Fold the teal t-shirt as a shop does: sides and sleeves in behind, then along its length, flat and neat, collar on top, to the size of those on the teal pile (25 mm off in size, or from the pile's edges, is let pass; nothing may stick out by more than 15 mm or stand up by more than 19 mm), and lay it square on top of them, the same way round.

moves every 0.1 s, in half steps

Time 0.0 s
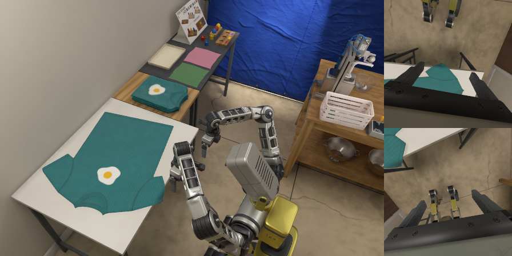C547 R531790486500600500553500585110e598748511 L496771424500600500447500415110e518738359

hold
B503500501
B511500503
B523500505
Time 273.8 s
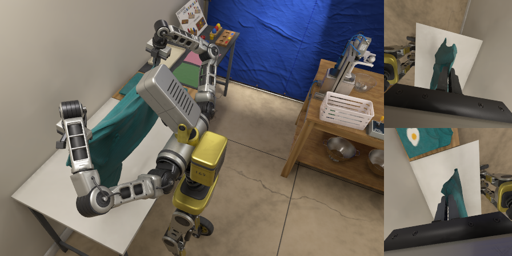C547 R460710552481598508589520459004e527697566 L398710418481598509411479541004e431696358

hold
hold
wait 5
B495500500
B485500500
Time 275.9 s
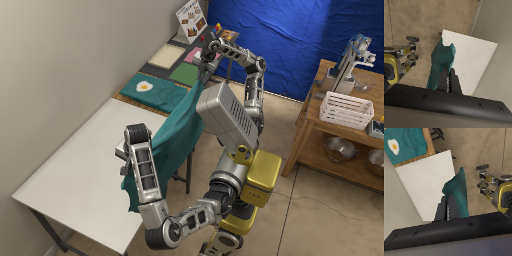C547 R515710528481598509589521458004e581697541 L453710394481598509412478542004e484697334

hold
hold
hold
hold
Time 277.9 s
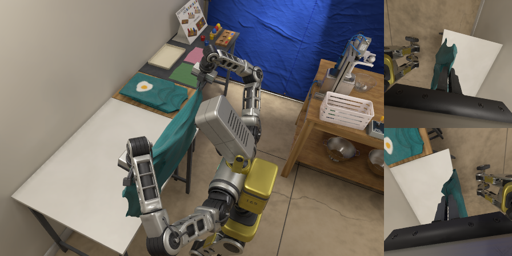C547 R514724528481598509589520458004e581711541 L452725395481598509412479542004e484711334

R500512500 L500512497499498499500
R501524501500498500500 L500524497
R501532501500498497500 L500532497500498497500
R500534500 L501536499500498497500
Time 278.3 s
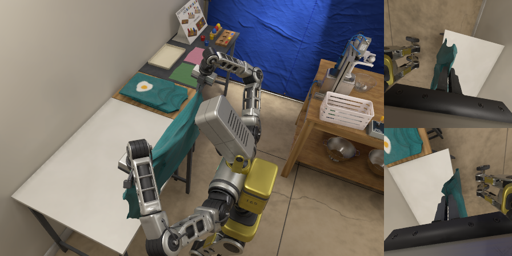C547 R515729528482598508589520459004e582714543 L452729395482598508411480541004e484713333

R499540499498500496500 L501540496498500496500
R500544500 L500542497
R501548501497500497500 L500546497498500496500
R501550501497500497500 L503550497498500496500
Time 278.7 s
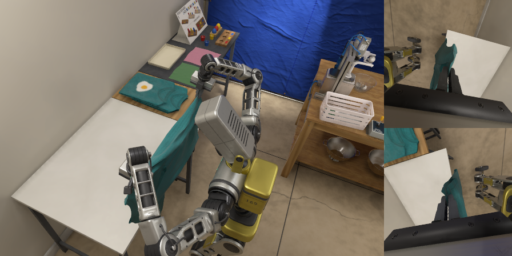C547 R514738528484599507590517459004e583718545 L452738394485599507410483541004e483717330

R500552500498500496500e507518507 L503552497498500496500
R500554500498500496500e507518507 L501554496497500497500
R501554499498500496500e506520508 L500554497498500496500
R501554499498500496500e503520508 L500554497498500496500
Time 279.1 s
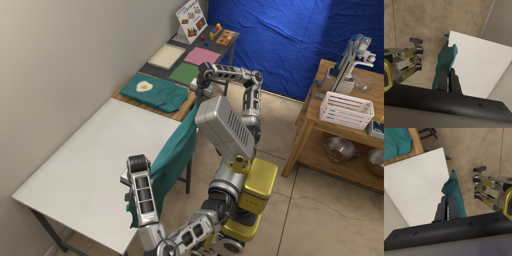C547 R515749528488599506590514459004e584722547 L452750393488599506410486541004e482723327

R500552500498500496500e504518507 L500552497498500496500
R500552500497500494500 L501550496498500496500
R500548500 L501548496498500496500
R501544501498500496500 L501546496497500497500
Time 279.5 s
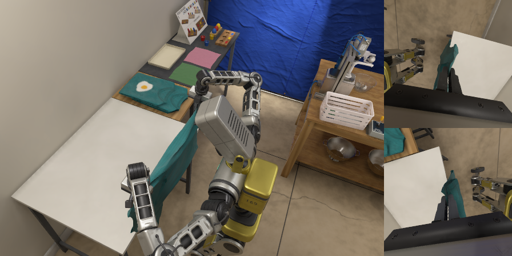C547 R514760528491599504590510459004e585726548 L452761393491599505410490542004e481727325

R501540501 L500540497497500497500
R500538500499500499500 L501536499
R500532500499500499500 L500532497500500497500
R500526500 L500526497500500497500e503504497
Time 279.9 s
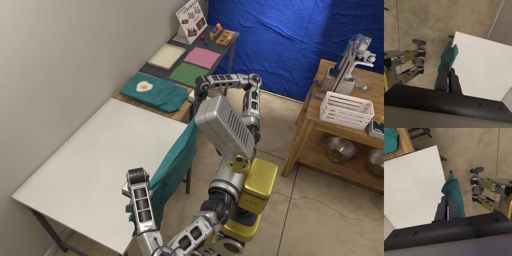C547 R515769528493600503591508458004e585729549 L453769392493600503409492542004e481731324

R501516499 L501514499
hold
L500500500
hold
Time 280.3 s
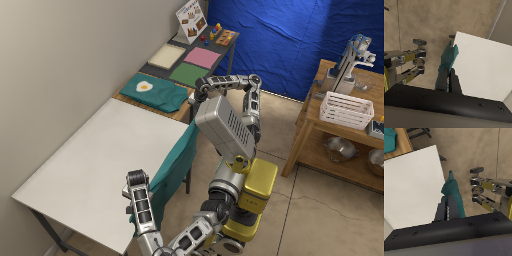C547 R515771528493600503591508458004e585730550 L453771392494600503409493542004e482731324

hold
hold
R499498501
R497498503
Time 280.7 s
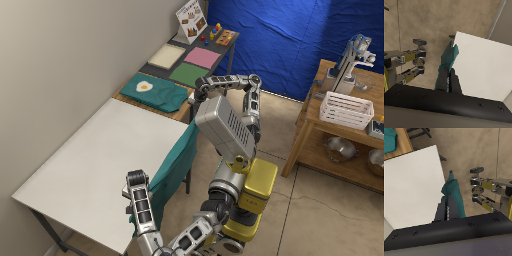C547 R515771528493600503591508458004e585730550 L453771392494600503409493542004e481731324

hold
hold
R500500500
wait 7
B502500500
B511500500
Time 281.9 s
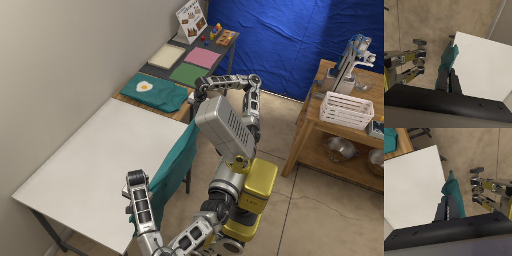C547 R514770528493600503591508458004e585730550 L452770392493600503409493542004e481731324

B524500500
R496502502500500497500 B537500500
B548500500
B557500499
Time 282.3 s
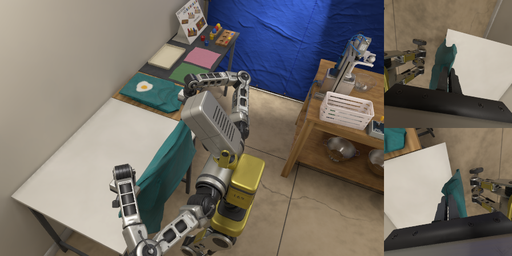C547 R499770535494600503591507458004e571730555 L437770399493600503409493542004e469731330

R499500501 B562500499
B564500500
B562500500
B557500500
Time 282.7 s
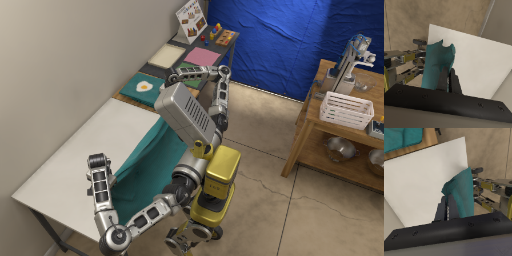C547 R474771547494600503591507458004e547730567 L412771411494600503409493542004e444731342

B549500499
B538500500
B525500500
B512500500
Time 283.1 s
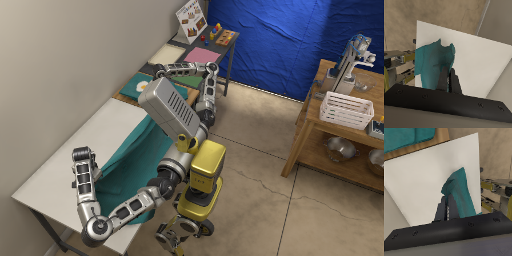C547 R461771553494600503591507458004e532730574 L399771417494600503409493542004e428730349

hold
hold
hold
hold
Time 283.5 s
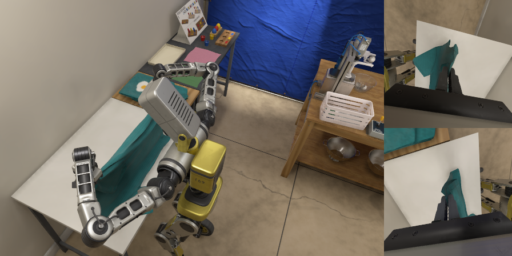C547 R461770553494600503591507458004e531730574 L399771417494600503410493542004e428731349

hold
hold
hold
L500500500
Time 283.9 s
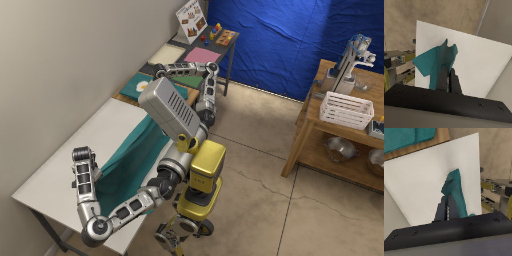C547 R461771553494600503591507458004e531730574 L399771417494600503410493542004e428731349

hold
hold
hold
hold
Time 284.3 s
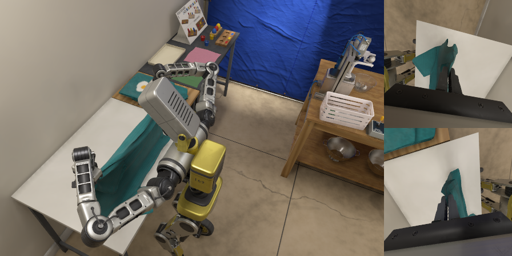C547 R461771553494600503591507458004e531730574 L399771417494600503410493542004e428731349

hold
hold
hold
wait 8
R494502503 L493500502
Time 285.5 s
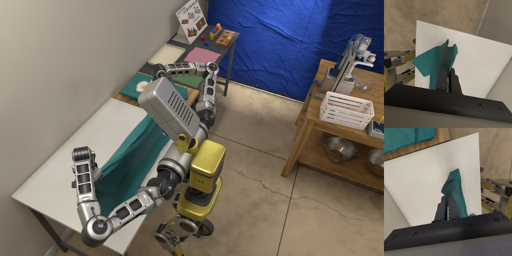C547 R461771553494600503591507458004e531730574 L399771417494600503410493542004e428731349

R486502506 L486502506
R482504508500498503500 L482504508499498501500
R480504509 L482504508
R480504509 L482504508
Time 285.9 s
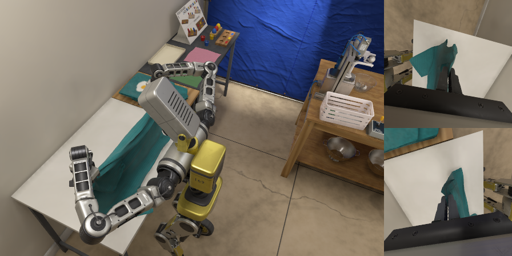C547 R457771554493600503591508459004e529729574 L395771419493600503409492541004e426729351

R478504509 L480504509501500501500
R478506509 L478506509
R478508509501500501500 L476506511501500501500
R478508512 L476508511
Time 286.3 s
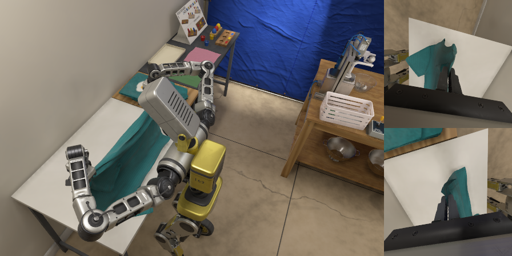C547 R452773556492600503591509459004e526728574 L391773421493600504409492541004e424728353

R476508513501500501500 L476508511500500503500
R475508512500500503500 L473508511502500504500
R473510511502500504500 L473510511
R473512511 L473512511
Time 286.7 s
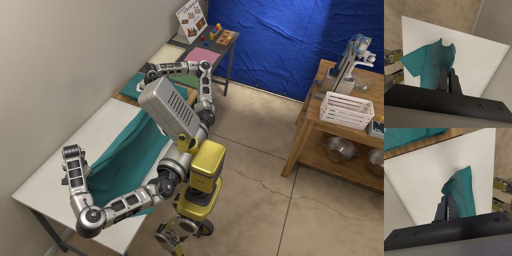C547 R447775559491599504591510459004e522728574 L385775423491600504409490541004e422728356

R472512512 L472514512500500503500
R472514515501500501500 L472514512502500504500
R472518515502500504500e483496498 L474516514
R472520512502500504500e483496498 L472520512502500504500
